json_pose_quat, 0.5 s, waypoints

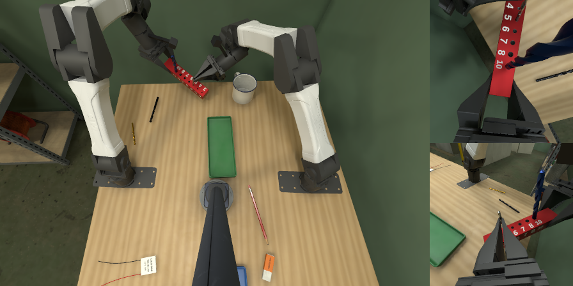R 374 80 122, -46 80 -39, 75 58 32, 4. L 449 176 98, 2 -32 -95, -77 60 -22, 36. Camera -99 2 623, 42 1 -91, 3 -100 0
{"right": {"position": [0.374, 0.080, 0.122], "rotation": [0.421, -0.284, -0.784, -0.357], "gripper": 0.004}, "left": {"position": [0.449, 0.176, 0.098], "rotation": [0.061, 0.420, -0.893, 0.152], "gripper": 0.036}}

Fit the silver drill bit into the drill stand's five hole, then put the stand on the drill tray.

{"right": {"position": [0.375, 0.080, 0.121], "rotation": [0.418, -0.282, -0.785, -0.361], "gripper": 0.000}, "left": {"position": [0.451, 0.176, 0.098], "rotation": [0.059, 0.420, -0.893, 0.154], "gripper": 0.026}}
